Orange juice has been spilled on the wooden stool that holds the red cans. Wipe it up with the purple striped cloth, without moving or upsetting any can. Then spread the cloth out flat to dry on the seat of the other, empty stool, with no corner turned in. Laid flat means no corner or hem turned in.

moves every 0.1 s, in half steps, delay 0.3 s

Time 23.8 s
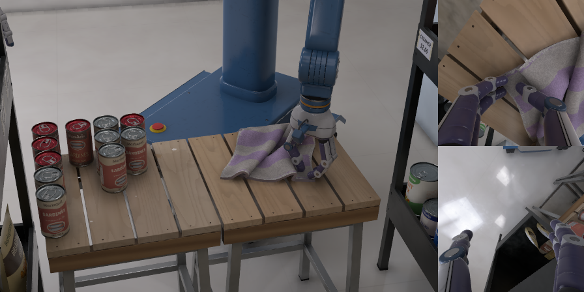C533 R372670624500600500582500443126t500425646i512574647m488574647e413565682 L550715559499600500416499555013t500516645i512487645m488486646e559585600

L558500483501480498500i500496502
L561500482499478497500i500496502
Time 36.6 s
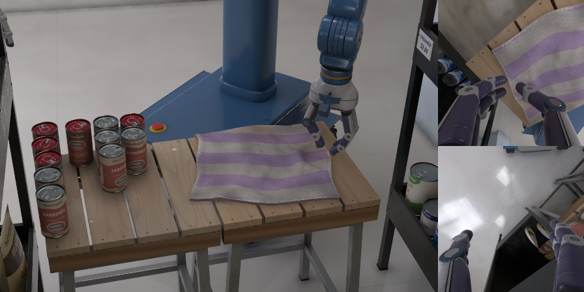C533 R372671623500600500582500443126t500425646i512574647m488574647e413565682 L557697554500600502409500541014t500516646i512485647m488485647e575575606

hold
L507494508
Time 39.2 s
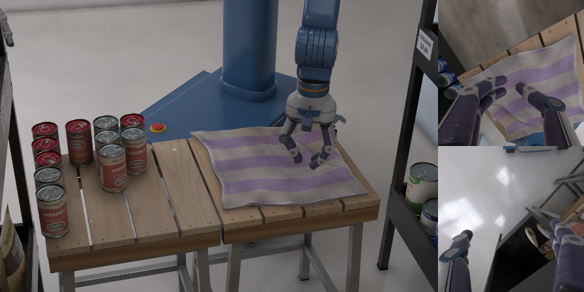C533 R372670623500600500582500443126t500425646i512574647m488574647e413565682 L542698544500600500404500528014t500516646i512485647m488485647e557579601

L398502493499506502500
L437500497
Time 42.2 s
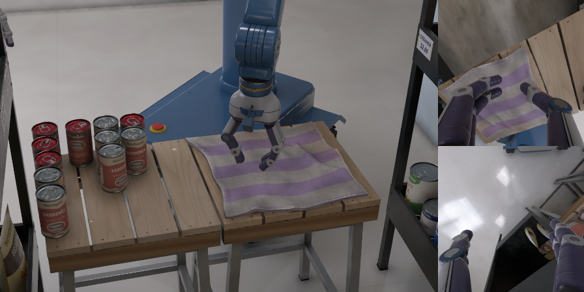C533 R372671623500600500582500443126t500425646i512574647m488574647e413565682 L521695540500600500404500530028t500523646i512478647m488478647e539580601

L587514603504530497500t500492497i500506498m500506498
L587518603504530497500t500498500i500503500m500502500
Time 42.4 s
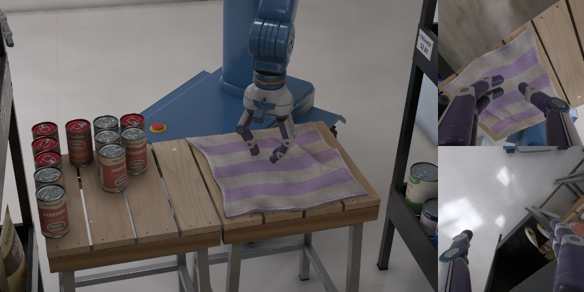C533 R372671623500600500582500443126t500425646i512574647m488574647e413566682 L527696549500600499408500538022t500520646i512481647m488481647e544576601

L585522597505528496500t500492497i500506498m500506498
L581528596506526496500t500502501i500498501m500498501
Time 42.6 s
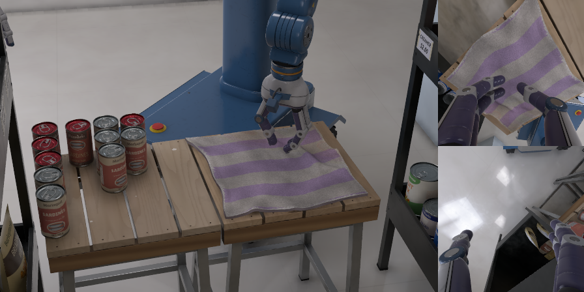C533 R372671623500600500582500443126t500425646i512574647m488574647e413566682 L538698562499600500414499551014t500516645i512484646m488485646e561570604

L573534582507520495500i500499501m500499501
L559540569505516496500
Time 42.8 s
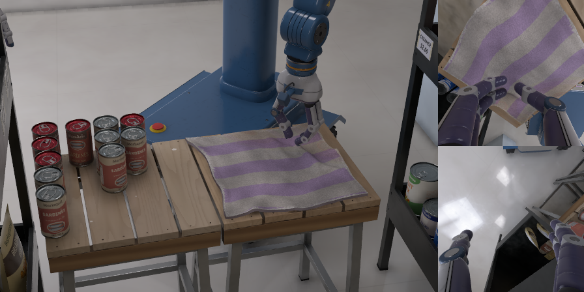C533 R372671623500600500582500443126t500425646i512574647m488574647e413566682 L544700569499600501419499558012t500514644i512486646m488486646e568571605

L543550551498512499500t500502501
L531554536495506502500
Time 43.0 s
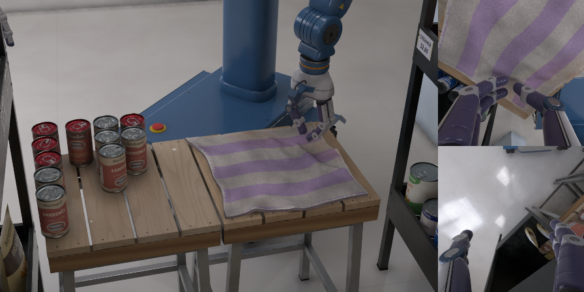C533 R372670623500600500582500443126t500425646i512574647m488574647e413566682 L551704578500600503424498565009t500513644i512486646m488487646e580574608

L525534526
L521508520
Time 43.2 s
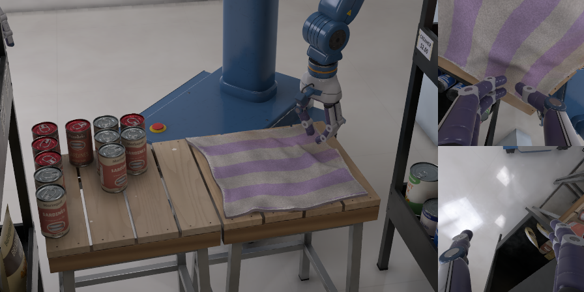C533 R372670623500600500582500443126t500425646i512574647m488574647e413566682 L556709584501600503428499569013t500515645i512485647m488485647e587579610

L521500520503500499500
L521496520506500496500i500498501m500498501
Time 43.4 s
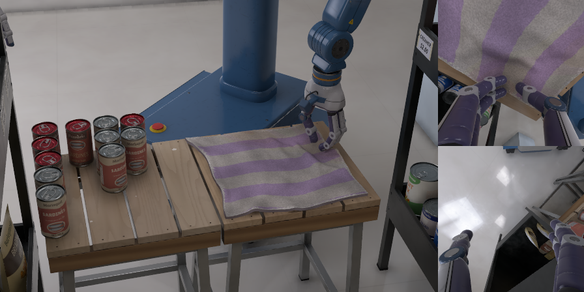C533 R372670624500600500582500443126t500425646i512574647m488574647e413565682 L559715586500600501429500571013t500516645i512486646m488486646e587583610

L516472513509498491500
L507444504510498485500t500507501i500491501m500491501
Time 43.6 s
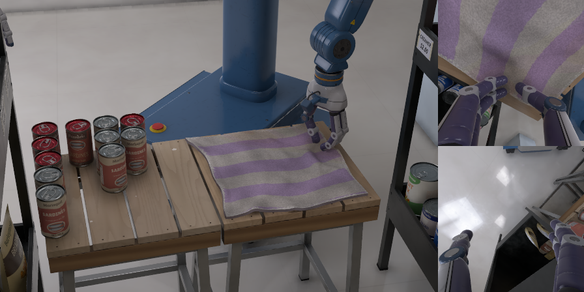C533 R372671624500600500582500443126t500425646i512574647m488574647e413565682 L560715587500600500429500571012t500515645i512487646m488487646e588583610

L497424496508496484500t500509500i500489500m500490500
L492422489505492487500t500507500i500492500m500493500
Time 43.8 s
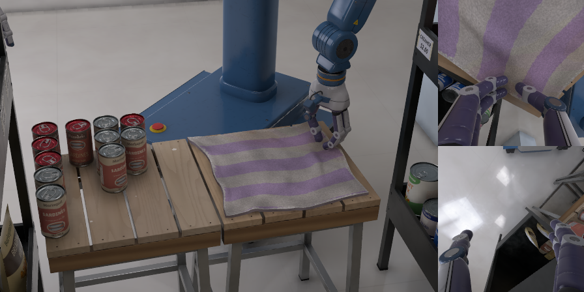C533 R372671624500600500582500443126t500425646i512574647m488574647e413566682 L562715588502600503429499571012t500516645i512487646m488486646e590584611

L487422482501490489500i500497500
L487428478497488492500
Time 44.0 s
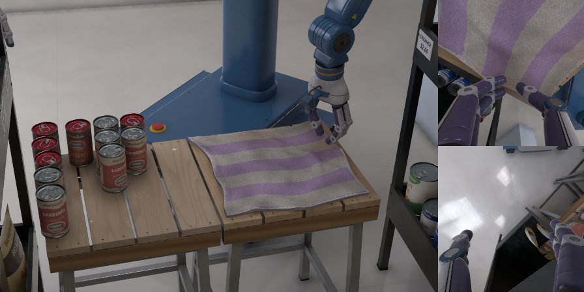C533 R372671623500600500582500443126t500425646i512574647m488574647e413566682 L561709587507600506429501570020t500519646i512482647m488482647e592582613

L494454490
L504478502
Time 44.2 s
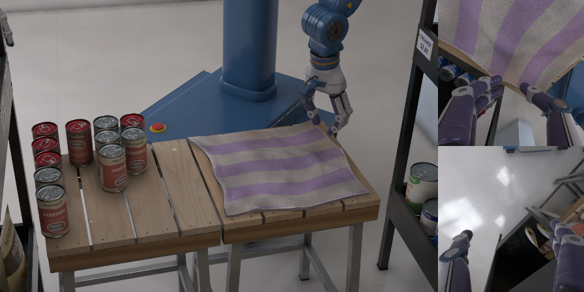C533 R372670624500600500582500443126t500425646i512574647m488574647e413566682 L560701585511599507427504568029t500524646i512477647m488477647e592579614

hold
hold
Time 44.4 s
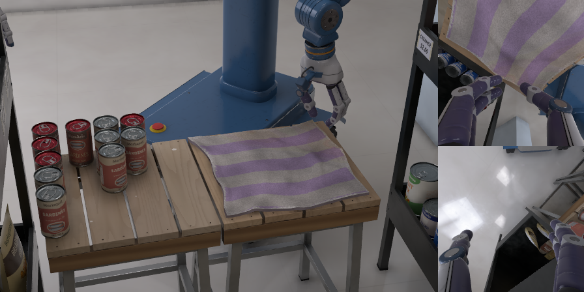C533 R372671623500600500582500443126t500425646i512574647m488574647e413565682 L557695581513599506424506565030t500524646i512477647m488477647e591575614

L489462481499490506500t500506500i500494500m500494500
L473430452496480512500t500516500i500484500m500484500
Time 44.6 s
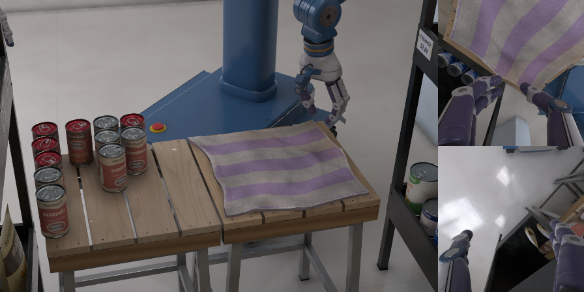C533 R372670623500600500582500443126t500425646i512574647m488574647e413566682 L557694581514599506424506565030t500524646i512477647m488477647e591574614

L465416442494476515500
L464418443494476512500
